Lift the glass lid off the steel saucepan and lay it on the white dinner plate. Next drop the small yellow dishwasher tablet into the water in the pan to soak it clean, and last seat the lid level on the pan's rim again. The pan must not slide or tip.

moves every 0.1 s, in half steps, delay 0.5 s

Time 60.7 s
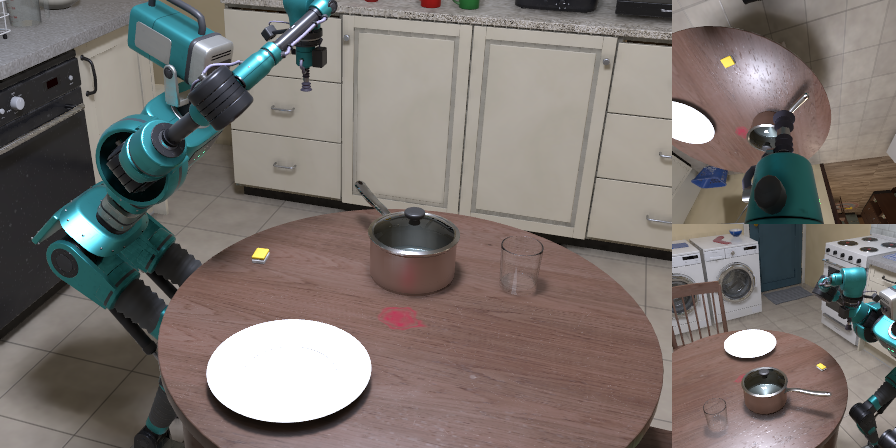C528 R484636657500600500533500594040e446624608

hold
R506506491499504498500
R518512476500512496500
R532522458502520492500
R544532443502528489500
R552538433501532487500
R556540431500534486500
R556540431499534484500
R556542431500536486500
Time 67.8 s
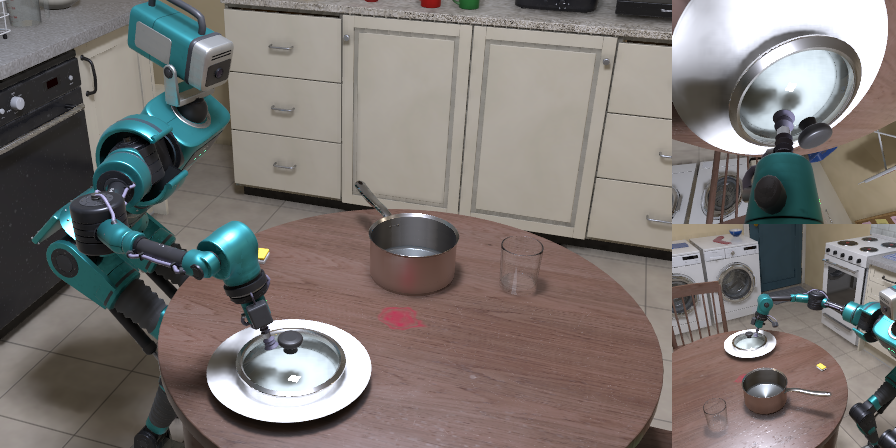C528 R472701523532594487590474534000e397665564

hold
hold
hold
R492478503
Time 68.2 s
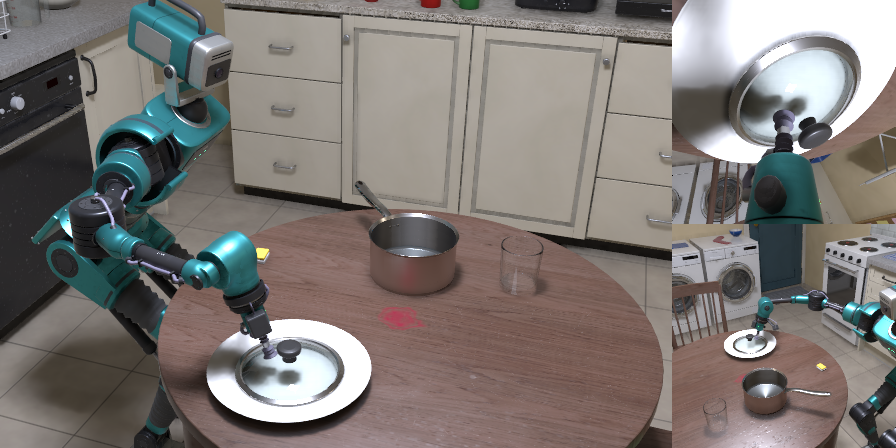C528 R472705523532594487590473534000e396666564

R485456510
R479444535500500504500
R478444559502500506500
R482458583503500508500
R485474600505500511500
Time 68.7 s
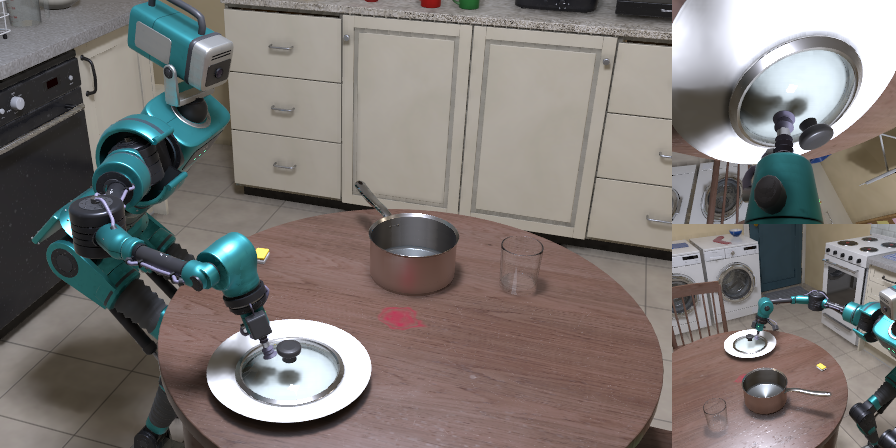C528 R472705523532594487590474534040e396666564

R488484607506500513500
R489490609506500513500
R491492608508500512500
R492494610508500512500
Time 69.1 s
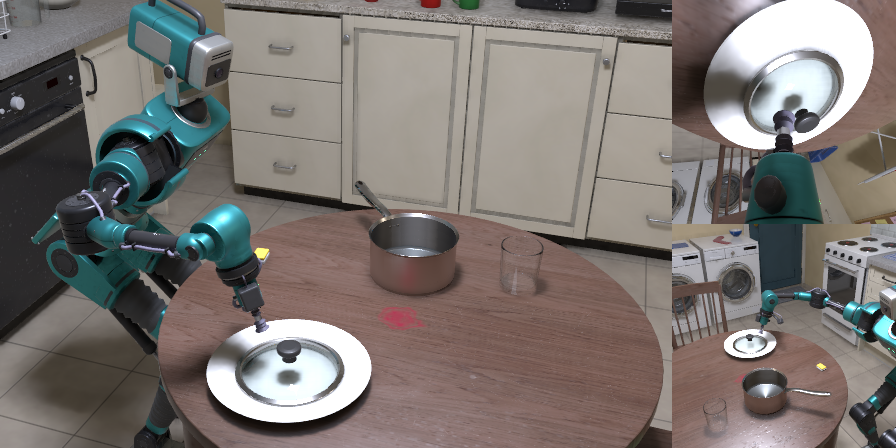C528 R468694531531594487591475534040e391665564

R492498610506500513500
R492500610506500513500
R493502611506500513500
R493504611508500512500e542482502
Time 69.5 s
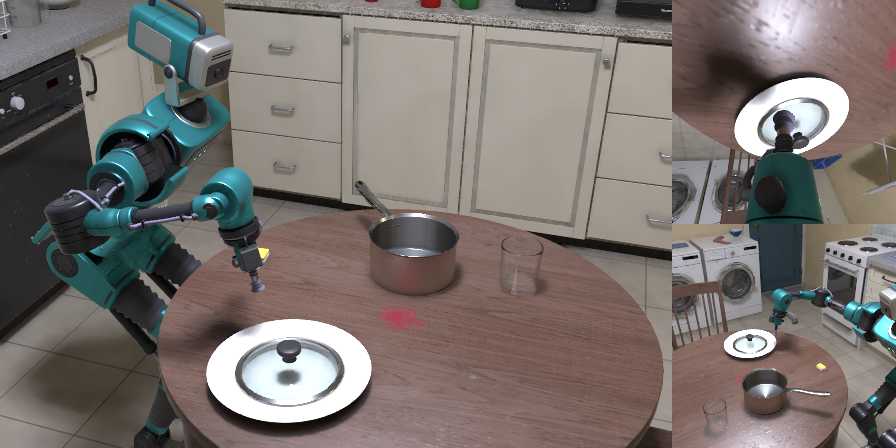C528 R465690553523597490593482533040e387665564

R495506610506500510500e548474505
R494510609505500511500
R493516604506500513500
R494520594508500512500
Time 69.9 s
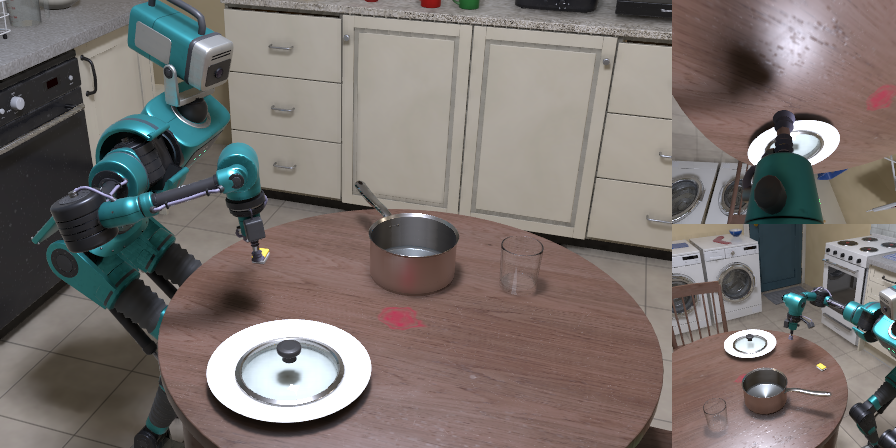C528 R463689577515599493594488532040e391663564

R495524570505500508500
R498524542503498505500
R500516519
hold
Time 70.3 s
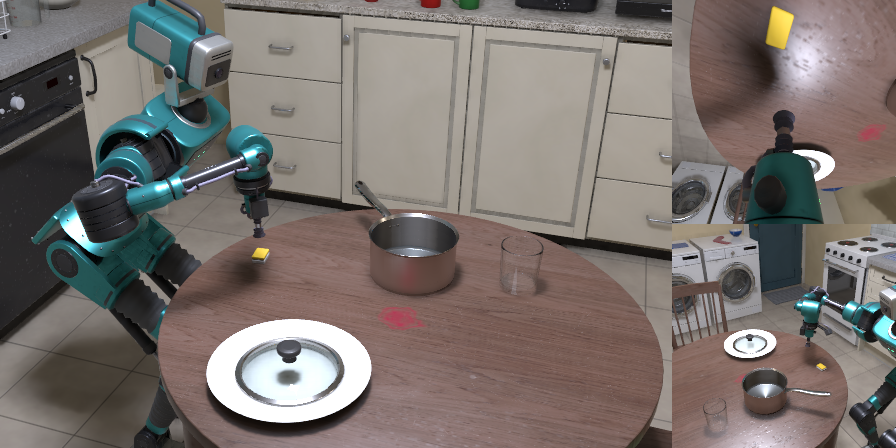C528 R462690601507600496595495532040e402658565

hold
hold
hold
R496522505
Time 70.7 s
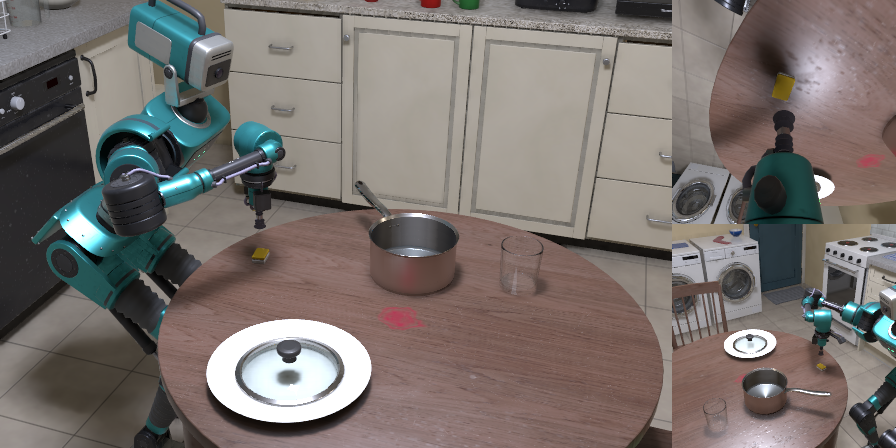C528 R461695617500600499595500532040e413657567

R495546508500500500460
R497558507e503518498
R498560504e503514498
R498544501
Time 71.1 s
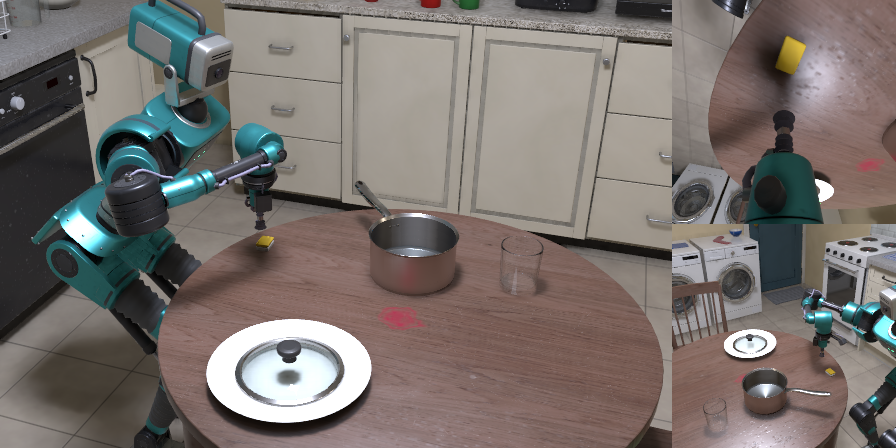C528 R461696617500600500595500533040e413657567

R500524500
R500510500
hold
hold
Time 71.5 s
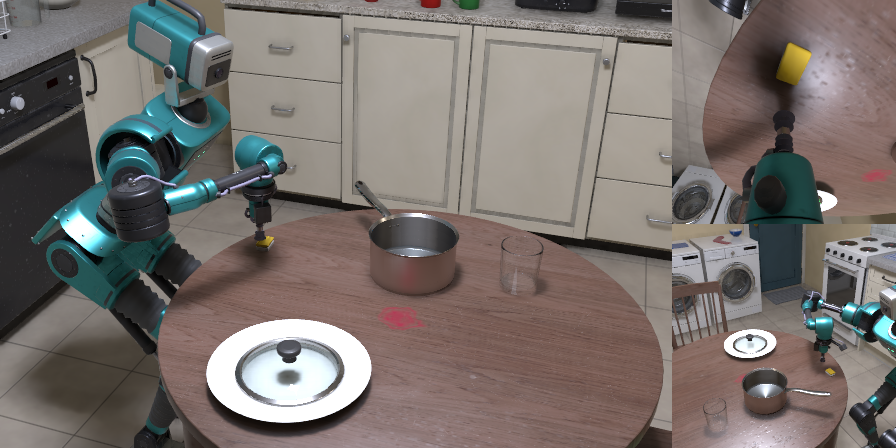C528 R460704618500600500595500533040e414660566

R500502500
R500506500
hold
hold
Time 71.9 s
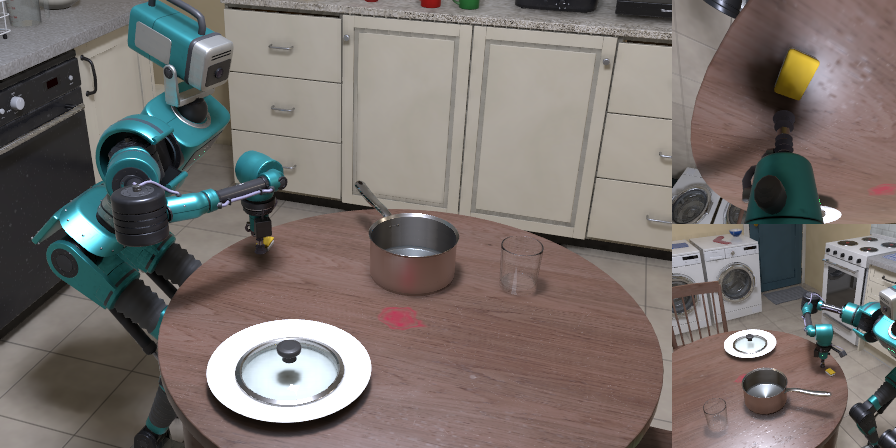C528 R460711619500600500595500533000e414662566

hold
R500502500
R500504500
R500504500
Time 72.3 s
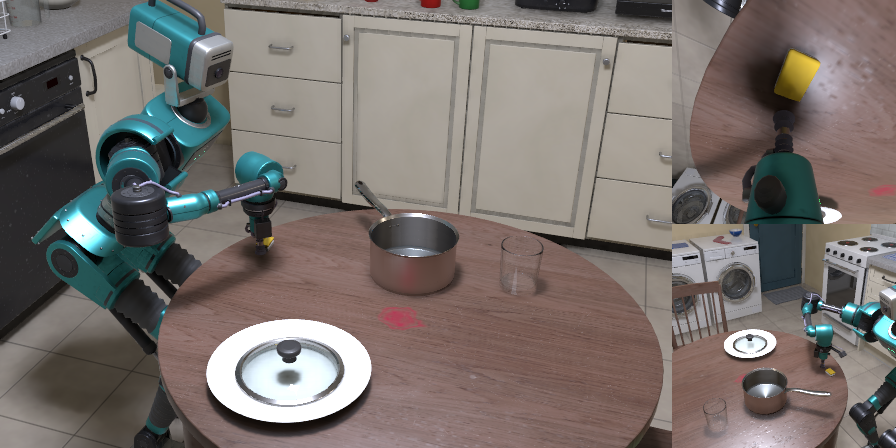C528 R460711619500600500595500533000e414662566

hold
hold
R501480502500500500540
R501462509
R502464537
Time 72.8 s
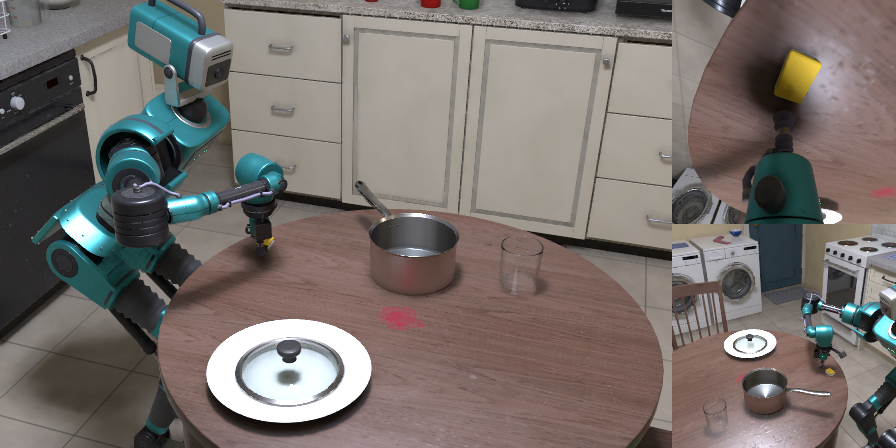C528 R460712619500600500595500533000e414663566

R507476562500500500485
R506504553
R502528532
R501530513e515504505
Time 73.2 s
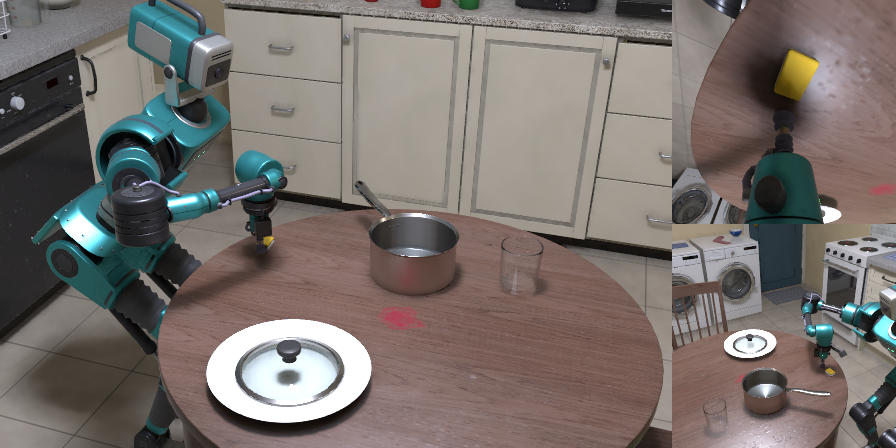C528 R460709619500600500595500532000e414662566

R500520504
R500508500
hold
hold
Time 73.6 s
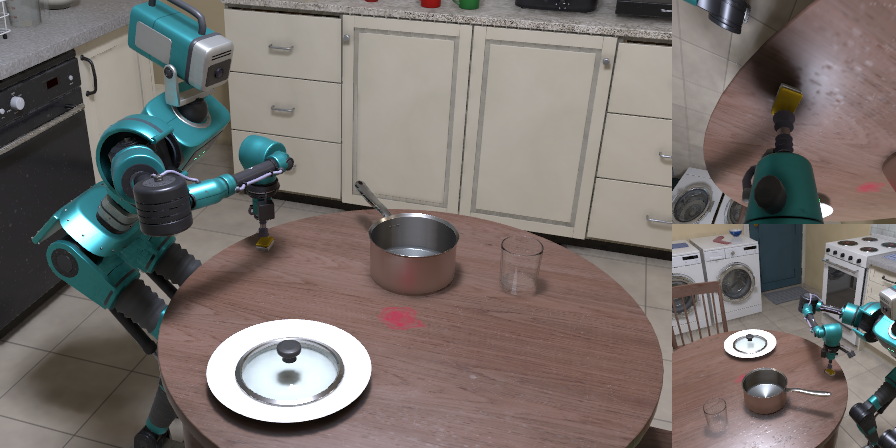C528 R461707629500600500595500532000e424659570

R503480498
R513456494
R536440486
R561432477
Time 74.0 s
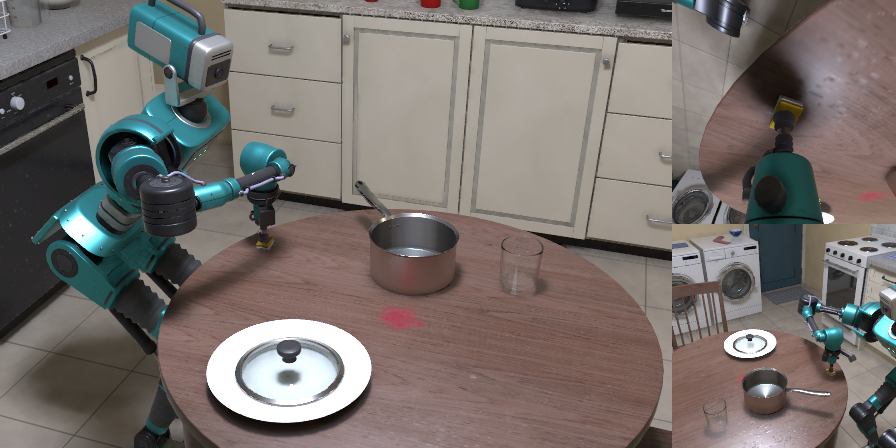C528 R461710631500600500595500533000e426660570

R577436472
R585442469e531474523
R588448467e532472524
R593454467e540480529
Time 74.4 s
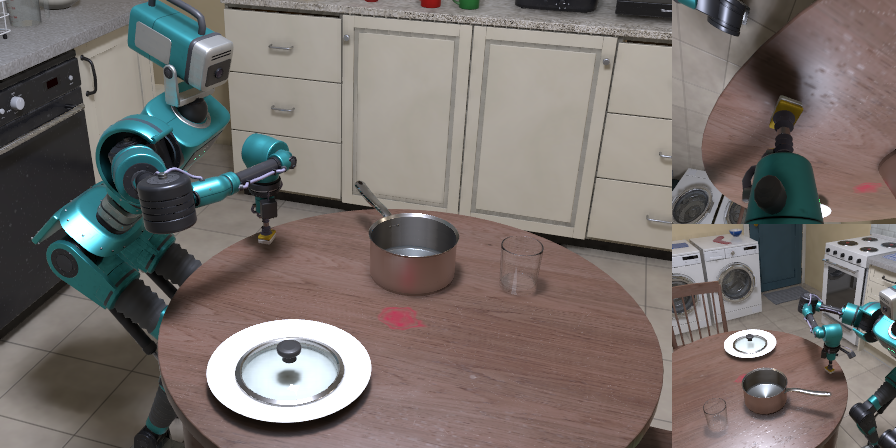C528 R463704630500600500595500533000e425658571

R596460465e545486533
R596466465e549484540
R598472463e554486546
R599482462e558492553
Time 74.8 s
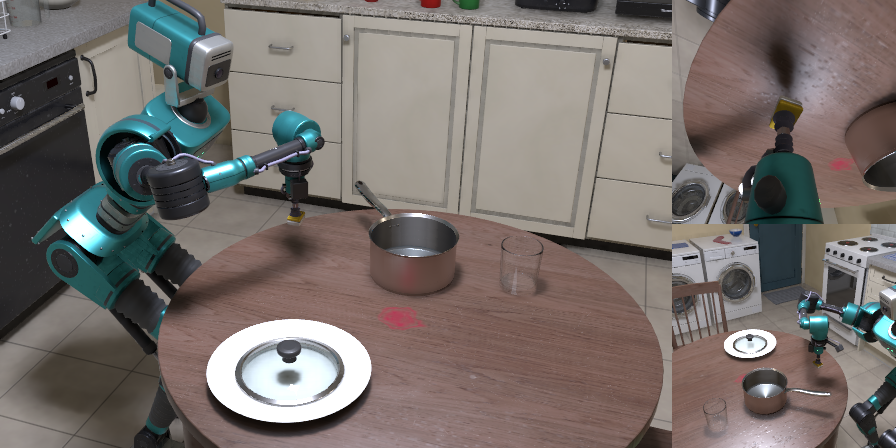C528 R481690623499600500595500532000e430653574

R601494461
R600506464
R587526468
R573542472
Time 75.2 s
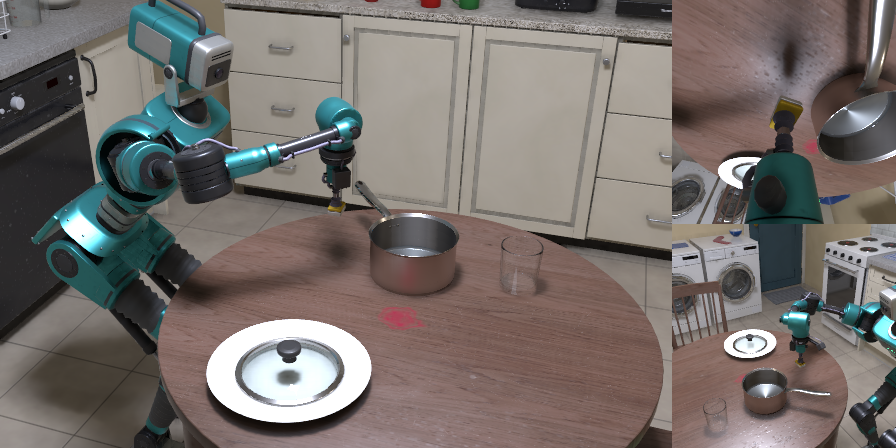C528 R502681615499600501595501533000e440649582

R557560478
R539582487
R522588490
R509572496
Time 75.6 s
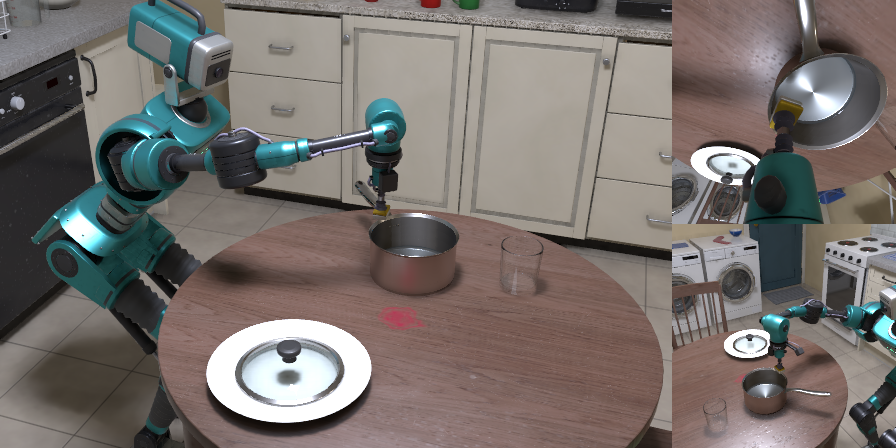C528 R523681607499600501595501532000e454649596

R502546499499500498530
R500520500
R500504500
hold
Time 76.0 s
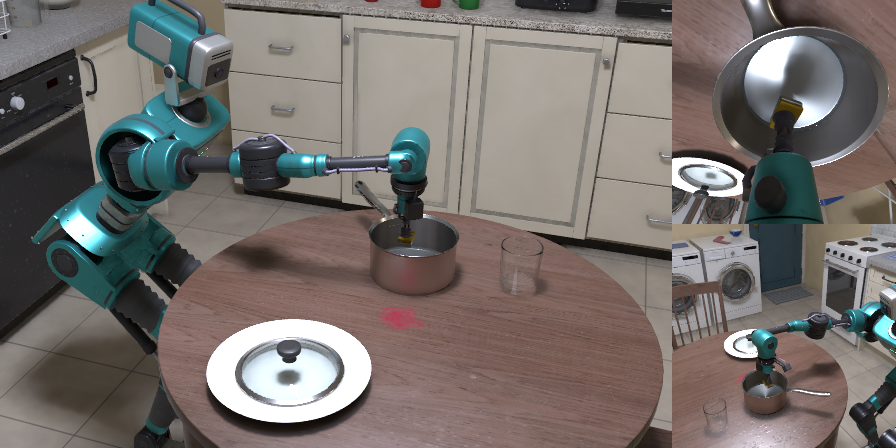C528 R534695603499600500595501532000e465658611

hold
hold
hold
hold
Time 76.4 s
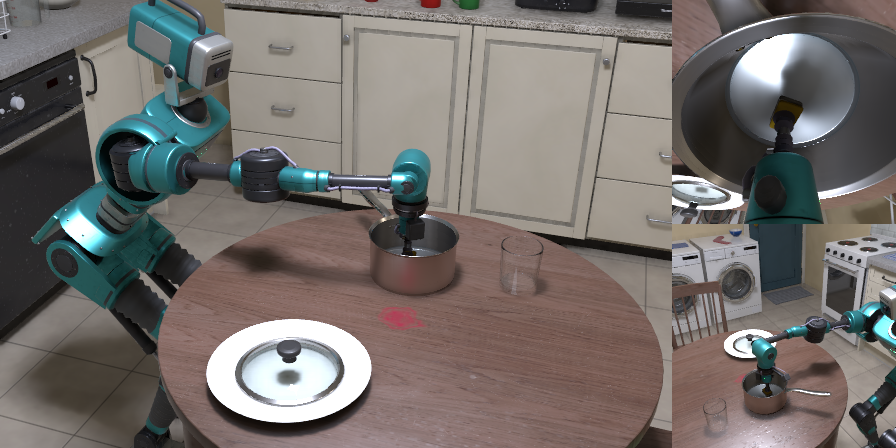C528 R535704603500600500595500532040e465663609

R500476500
R498452497
R484432482498500497500
R467424464497500492500
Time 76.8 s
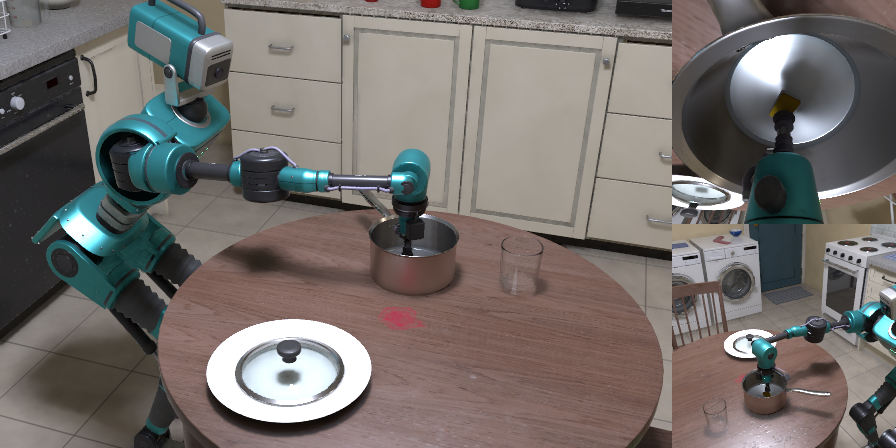C528 R535704603500600500595500532040e465663609

R447434444496500491500
R435452432497500492500
R430466424497500492500
R429476422497500492500
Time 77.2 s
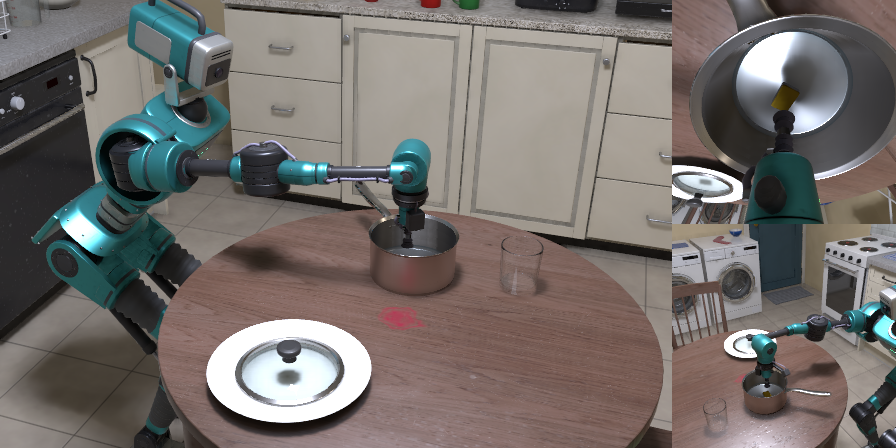C528 R534697602500600500595500533040e465661610

R428484420497500492500
R427490419497500492500
R427496419497500492500e415504450
R428498420496500491500e415506457
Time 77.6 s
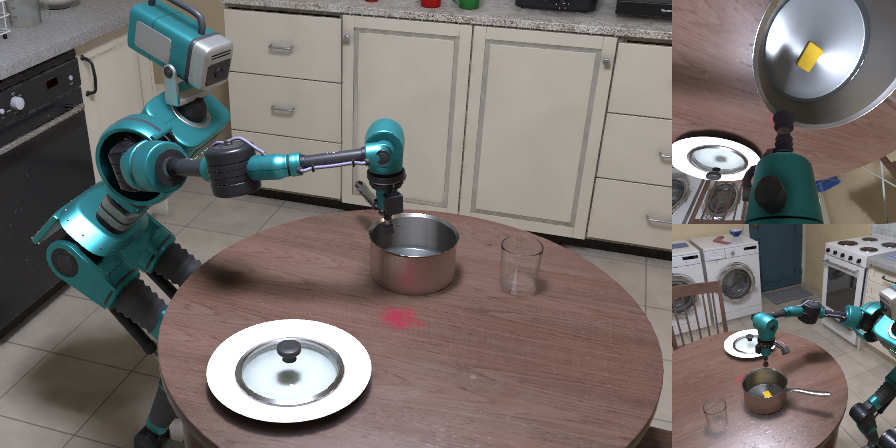C528 R522683589508600497594494533040e452652592

R428500420496500491500e417514463
R427504419497500492500e421518470
R428508418497500492500e426518476
R429510419495500492500
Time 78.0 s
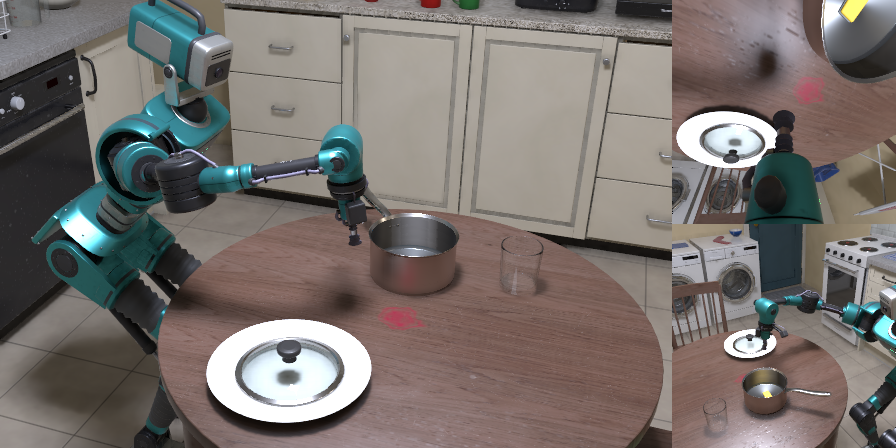C528 R506680572515599494594488533040e433651576

R429514419495502492500
R431516418497500492500
R435522421497500492500
R442528428497500492500
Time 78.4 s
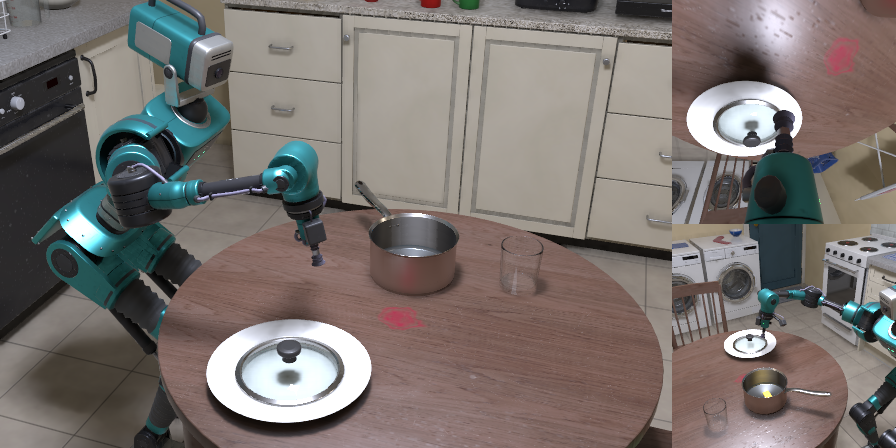C528 R489681554522597492593482533040e415654568

R461528447497500495500
R481526467498500497500
R493516485
hold
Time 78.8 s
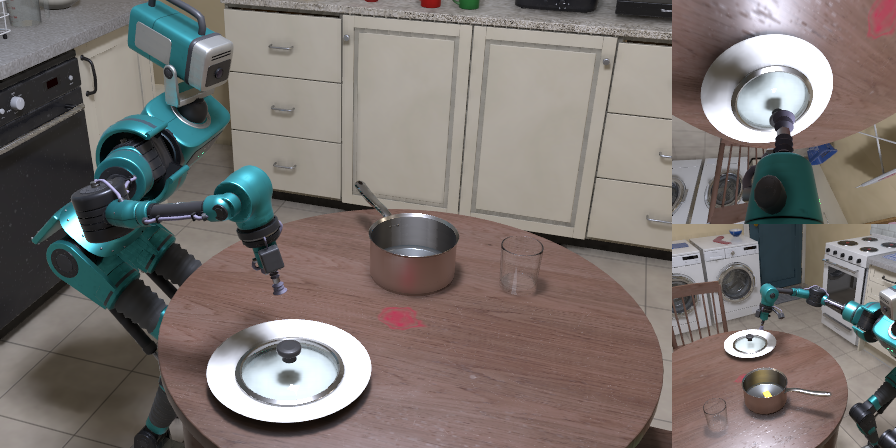C528 R474684536528595489591477534040e399659564

hold
hold
hold
R506514498499500498500
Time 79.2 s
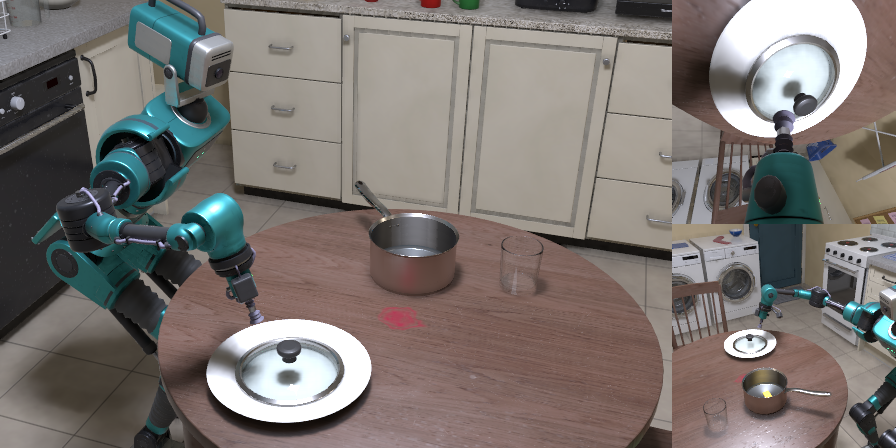C528 R466690525532594487590474534040e392663564

R511532495
R515548493
R519554493500500500460
R517546494
R512536497
R508524497
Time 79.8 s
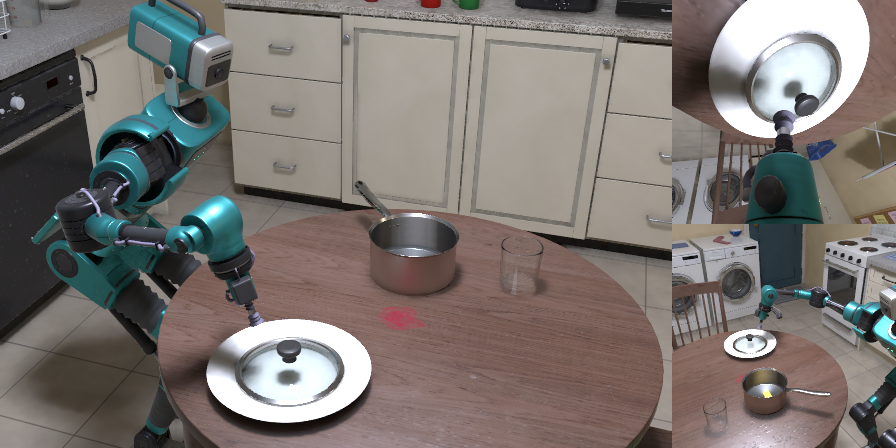C528 R467691525533594487590473534040e392664564

R505514497
hold
hold
R501480502
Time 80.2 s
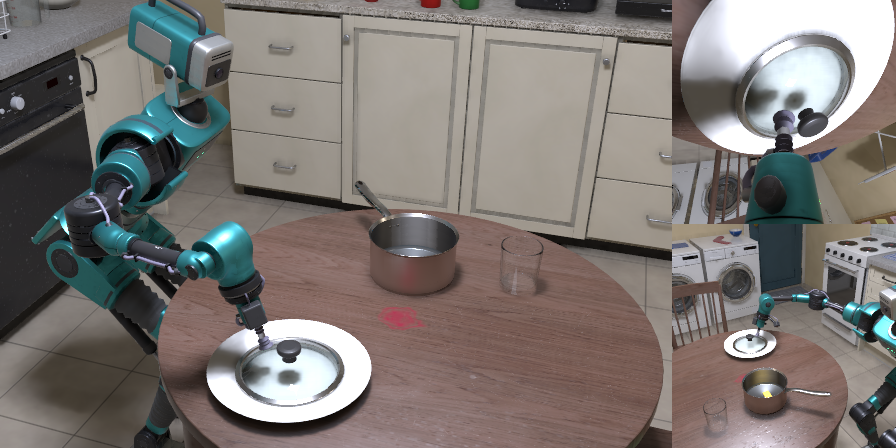C528 R470702523532594487590474534000e395666564

R502454503
R515430519
R528418539e518468505
R542426558e522468505
